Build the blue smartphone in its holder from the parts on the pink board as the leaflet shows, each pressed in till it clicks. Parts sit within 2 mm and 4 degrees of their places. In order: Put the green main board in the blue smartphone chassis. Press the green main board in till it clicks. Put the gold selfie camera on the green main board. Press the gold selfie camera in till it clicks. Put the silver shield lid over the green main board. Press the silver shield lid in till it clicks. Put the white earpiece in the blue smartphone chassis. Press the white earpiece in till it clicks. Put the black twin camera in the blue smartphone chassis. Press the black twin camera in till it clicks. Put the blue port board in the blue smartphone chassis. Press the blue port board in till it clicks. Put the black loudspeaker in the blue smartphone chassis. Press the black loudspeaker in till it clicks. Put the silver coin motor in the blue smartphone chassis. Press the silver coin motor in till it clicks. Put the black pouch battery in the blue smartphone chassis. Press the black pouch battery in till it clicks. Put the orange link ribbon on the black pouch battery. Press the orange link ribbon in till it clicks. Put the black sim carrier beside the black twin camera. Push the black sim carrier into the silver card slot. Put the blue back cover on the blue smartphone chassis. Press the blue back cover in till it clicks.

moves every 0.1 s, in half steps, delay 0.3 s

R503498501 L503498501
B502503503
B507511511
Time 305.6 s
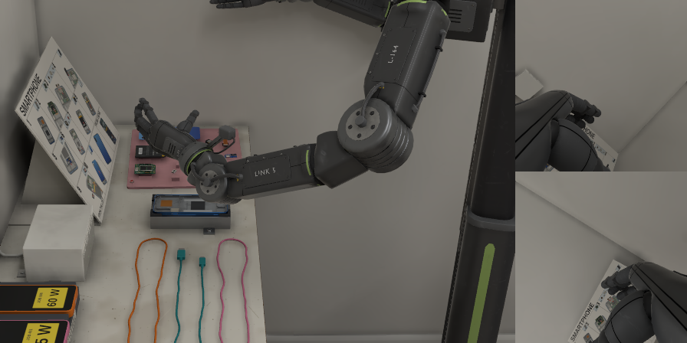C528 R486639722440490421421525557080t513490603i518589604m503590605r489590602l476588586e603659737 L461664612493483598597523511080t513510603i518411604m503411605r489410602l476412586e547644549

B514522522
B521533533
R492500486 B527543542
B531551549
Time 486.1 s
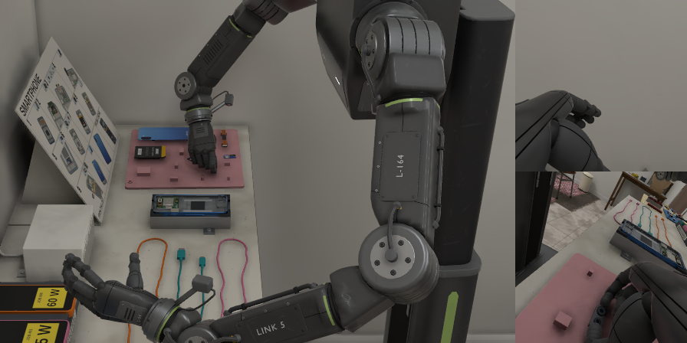C528 R479740695522597500503499400014t514519591i514556592m505536558r492535551l482534546e509639708 L446679512458483589586523546080t513510603i518411604m503411605r489410602l476412586e549659485

Rm500500503l500499502
Rm500500503r500500502l500499502
Ri500500499l500499502
hold
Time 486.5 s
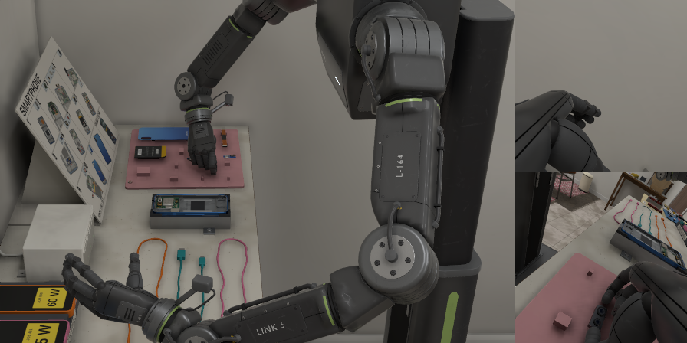C528 R479740694522597500503499400021t513516591i513563592m505536560r492535553l482534548e509639708 L446679512458483589586523546080t513510603i518411604m503411605r489410602l476412586e549659485

R502492500r500499501
R502486500
R502486500
hold
hold
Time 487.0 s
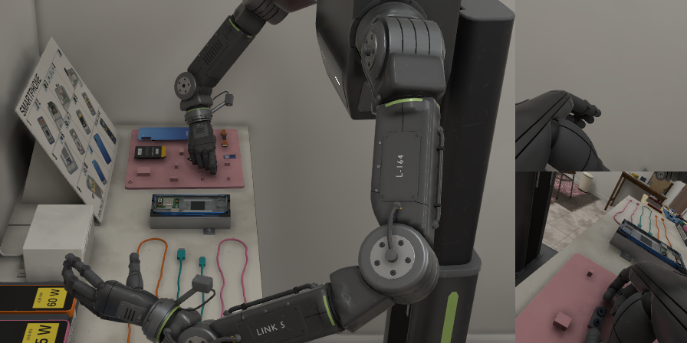C528 R479739695522597500503499400021t513515591i514563591m505536562r492534555l482532550e509638709 L445679512458483589586523546080t513510603i518411604m503411605r489410602l476412586e549659485

hold
R498480500
R496464500
R486456501498498498500
R478462501498498496500
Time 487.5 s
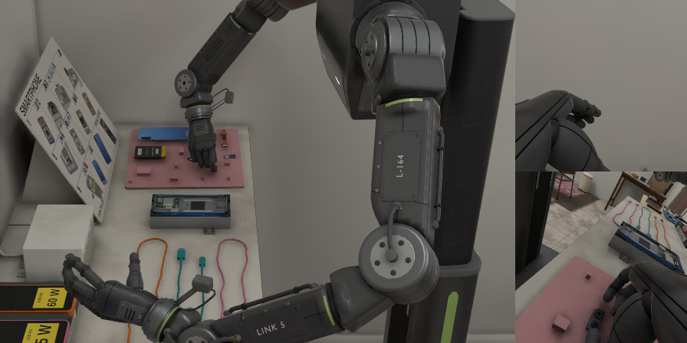C528 R479738695522597500503499400021t513515591i514563591m505536562r492534555l482532550e510637710 L446679512458483589586523546080t513510603i518411604m503411605r489410602l476412586e549660485

R480486501
R488506501498500496500
R498514498
R502510498
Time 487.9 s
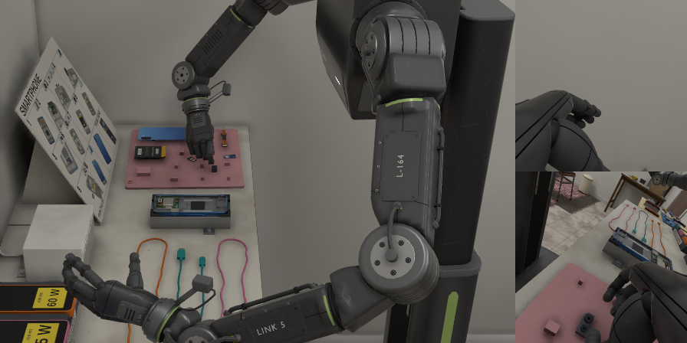C528 R477732695523597499504498400021t513515591i514563591m505536562r492534555l482532550e509634711 L446679512458483589586523546080t513510603i518411604m503411605r489410602l476412586e549659485

hold
hold
hold
hold
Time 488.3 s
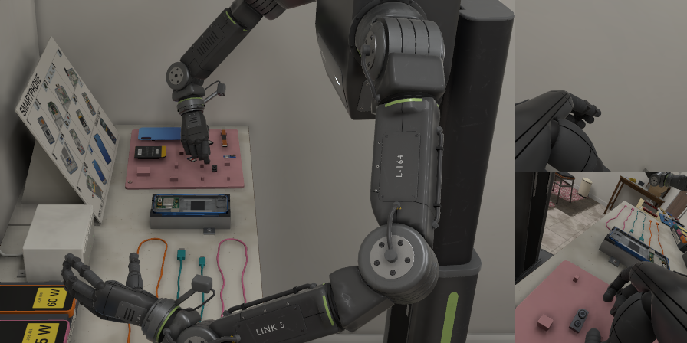C528 R476734695525597498504497400021t513515591i514563591m505536562r492534555l482532550e508637709 L445679512458483589586523546080t513510603i518411604m503411605r489410602l476412586e549659485

R512504501500502502500
R520512501
R524522503498502502500
R520530501
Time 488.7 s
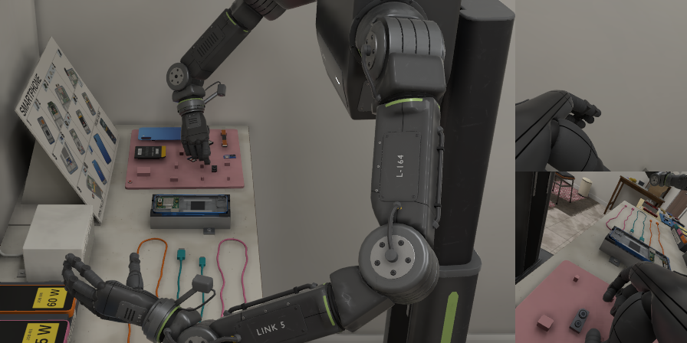C528 R476734695525597499504498400021t513515591i514563591m505536562r492534555l482532550e508637709 L445679512458483589586523546080t513510603i518411604m503411605r489410602l476412586e549659485

R512530501
R506526500e489518484
hold
hold
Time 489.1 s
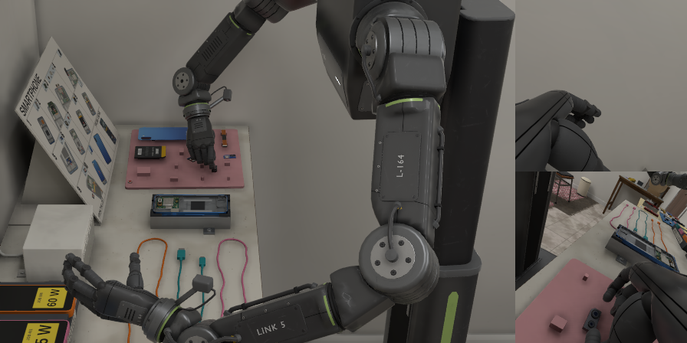C528 R479739695524597497503497400021t513515591i514563591m505536562r492534555l482532550e509639708 L446679512458483589586523546080t513510603i518411604m503411605r489410602l476412586e549659485

R502502500
Rt500501500
hold
hold
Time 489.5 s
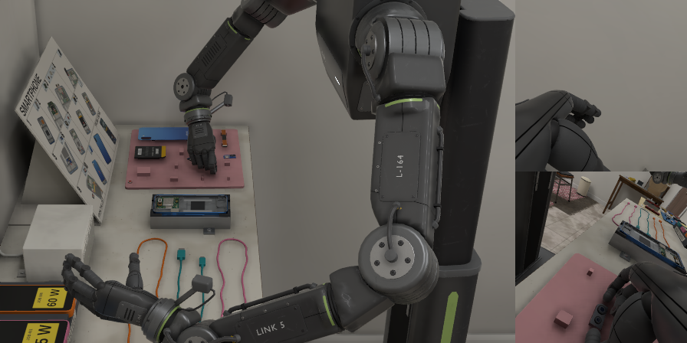C528 R479740695524597497503497400021t513516591i514563591m505536562r492534555l482532550e508641707 L446679512458483589586523546080t513510603i518411604m503411605r489410602l476412586e549660485

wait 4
Rt501505500i501495500
hold
Ri501495500
Rt500503500i500495500
Ri500495500
Rt500501500i499500500
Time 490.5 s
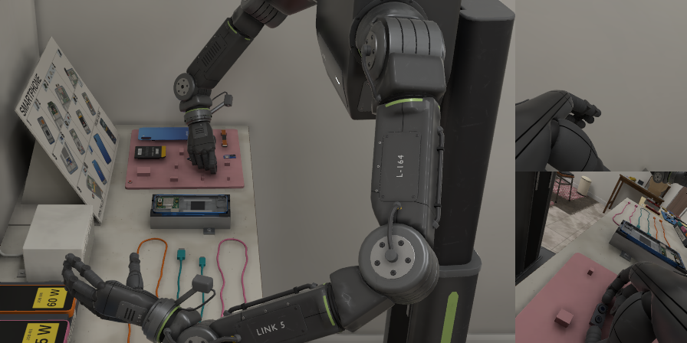C528 R479740695524597498503497400015t514519590i514558591m505536562r492534555l482532550e508641707 L446679512458483589586523546080t513510603i518411604m503411605r489410602l476412586e549660485

Rt500501499i500499499r500500499
Rm500500498r500500498l501501498
Rt500502499i501496499
Rm500500497r500500498
Rt500502500l500500498
Rm500500498r500501498
hold
